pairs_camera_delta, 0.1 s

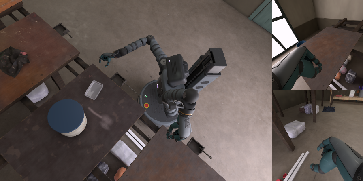R -283 -231 1490, -48 71 51, -78 -62 13, 32, tips 15 14 125, 15 79 126, 6 44 75, -10 40 66, -21 39 60. L 152 212 801, -50 51 70, -36 -86 37, 0, tips 14 -39 123, 19 -49 125, 7 -43 68, -10 -41 61, -22 -40 55. Camera 1665, 15 -38 -91

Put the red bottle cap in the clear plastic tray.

R: position x=-3 y=+7 z=+18 grip=-1 thumb thumb_x=+0 thumb_y=+0 thumb_z=+0 index index_x=+0 index_y=+0 index_z=+0 middle middle_x=+0 middle_y=+0 middle_z=+0 ring ring_x=+0 ring_y=+0 ring_z=+0 little little_x=+0 little_y=+0 little_z=-1 | L: position x=-3 y=+8 z=+19 thumb thumb_x=+0 thumb_y=-4 thumb_z=-1 index index_x=-1 index_y=-2 index_z=+0 middle middle_x=+0 middle_y=+0 middle_z=+0 ring ring_x=+0 ring_y=+0 ring_z=+0 little little_x=+0 little_y=+0 little_z=+0
